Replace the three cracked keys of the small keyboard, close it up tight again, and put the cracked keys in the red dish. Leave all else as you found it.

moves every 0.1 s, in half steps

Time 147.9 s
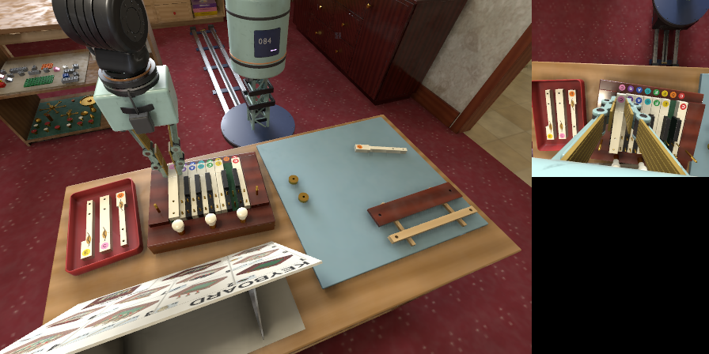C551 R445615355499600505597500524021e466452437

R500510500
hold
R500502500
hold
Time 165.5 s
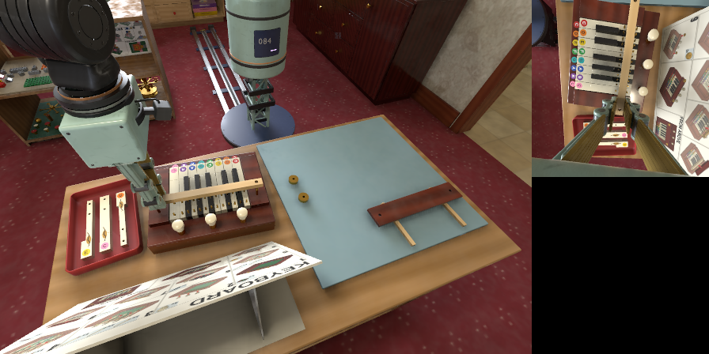C551 R445607327500600500523500403017e467466429

hold
hold
R502500500
R502504500
R502506500
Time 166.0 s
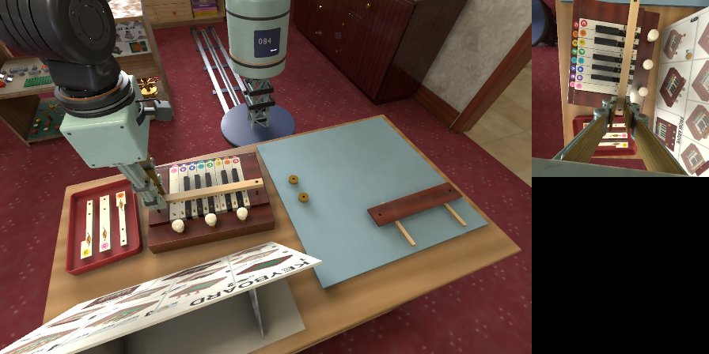C551 R445607327500600500523500403017e467466429

R500510500
R500510500
R500512500
R500512500
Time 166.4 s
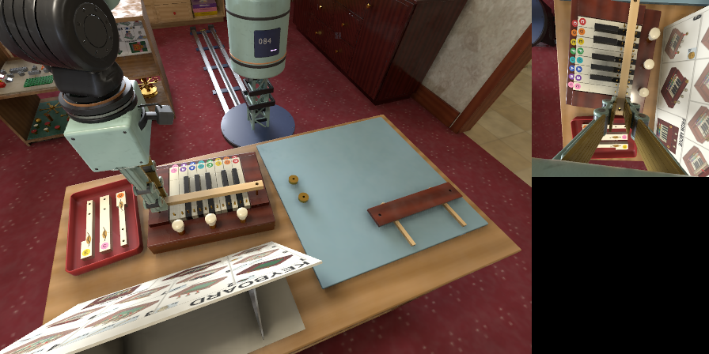C551 R445610327500600500523500403017e467468428

R500512500
R500510500
R500506498500498500500
hold
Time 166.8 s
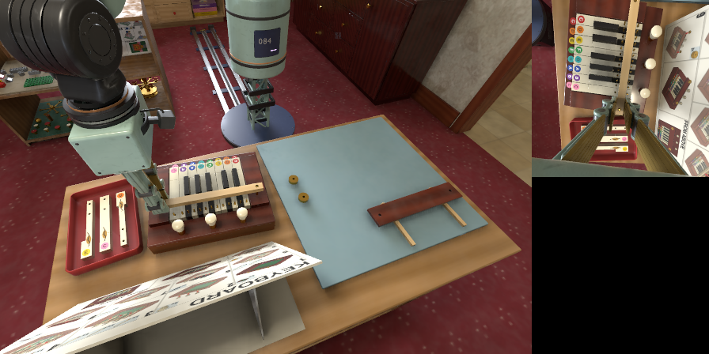C551 R445612327500600500524500403017e467469428

R500502502500504500500
R499504504
R500504500500498500500
R500506498
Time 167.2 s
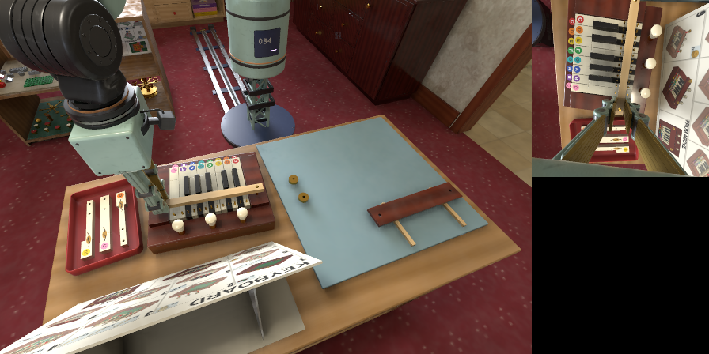C551 R445612327500600500523500403017e466469428

R500510498
R500512500
R500510500
R500510500
